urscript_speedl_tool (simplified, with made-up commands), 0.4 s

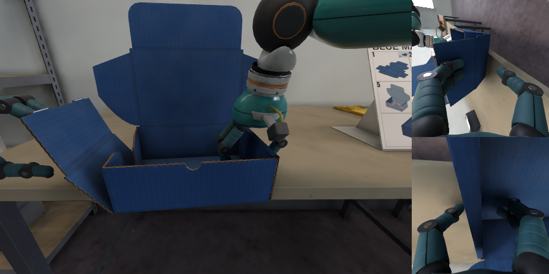R 84 172 304, -5 97 24, -99 -2 -12, 59, tips 0 -39 145, 12 37 146, -12 38 146. L -236 111 226, 87 47 15, -47 88 -6, 59, tips 0 39 145, 12 -37 147, -12 -38 147. Base. Head 0 22. Camera 974, 0 37 93, 100 0 0

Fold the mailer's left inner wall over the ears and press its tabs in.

right: speedl(in_tool([0.000, 0.000, 0.000, 0.00, 0.00, 0.00]), a=5)
right: rq_move(122)
right: set_thumb([0.000, 0.000, 0.000])
right: set_index([0.000, 0.000, 0.000])
right: set_middle([0.000, 0.000, 0.000])
left: speedl(in_tool([-0.002, -0.008, 0.013, 0.00, 0.02, 0.01]), a=5)
left: rq_move(133)
left: set_thumb([0.000, 0.000, 0.000])
left: set_index([0.000, 0.000, -0.003])
left: set_middle([0.000, 0.000, 0.000])
set_base([0.000, 0.000, 0.000])
set_head([0.00, 0.00])
